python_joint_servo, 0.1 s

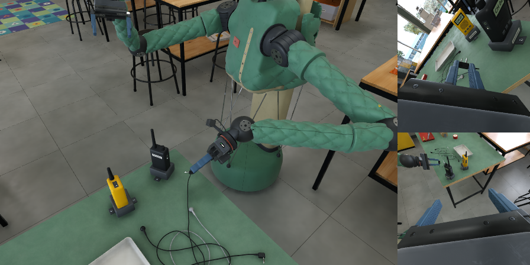R joints 73 17 -33 101 -100 89 -16, 788 54 361, 26 76 -60, 97 -17 19, 110. L joints -20 81 19 126 -156 44 4, 720 567 89, 94 10 -33, -23 -53 -81, 24. Torso joints 523. Camera 968 1066 741, -35 -66 -67, -88 47 -1
right.servo_j([1.277, 0.305, -0.580, 1.761, -1.753, 1.550, -0.276])
right.gripper.move(0.110)
left.servo_j([-0.355, 1.406, 0.324, 2.196, -2.730, 0.773, 0.066])
left.gripper.move(0.024)
torso.move(0.523)

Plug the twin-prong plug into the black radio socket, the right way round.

right.servo_j([1.275, 0.305, -0.580, 1.762, -1.754, 1.549, -0.276])
left.servo_j([-0.340, 1.393, 0.289, 2.193, -2.797, 0.668, -0.028])
left.gripper.move(0.000)
torso.move(0.525)
